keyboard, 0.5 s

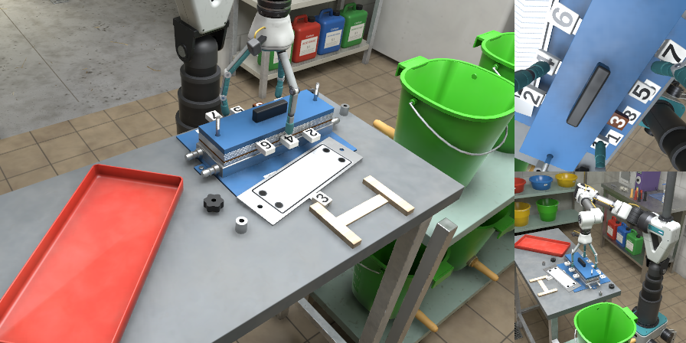R 49 511 822, 0 100 0, -60 0 80, 142, tips 0 -77 200, 67 39 200, -67 39 200. Base. Camera 587, 4 63 77, 100 -7 0

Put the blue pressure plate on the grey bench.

> w1 x14 thumb 0 9 0 index -9 -5 0 middle 8 -5 0
